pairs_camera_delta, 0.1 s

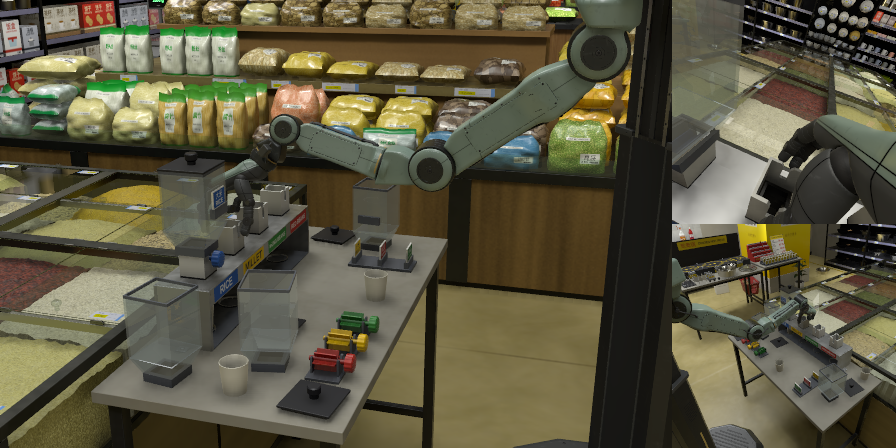R -251 7 1882, -8 100 0, -95 -8 29, 74, tips 20 10 149, 31 103 150, 8 103 150, -14 48 79. Base. Camera 1512, -1 -95 -32

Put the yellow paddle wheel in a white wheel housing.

position x=-1 y=-31 z=-10 rotation rx=+0.0 ry=+0.0 rz=+0.1 grip=+1 thumb thumb_x=+0 thumb_y=-1 thumb_z=+0 index index_x=+0 index_y=+0 index_z=+0 middle middle_x=+0 middle_y=+0 middle_z=+0 ring ring_x=+0 ring_y=+0 ring_z=+0 | base forward=+0 left=+0 turn_left=+0.0
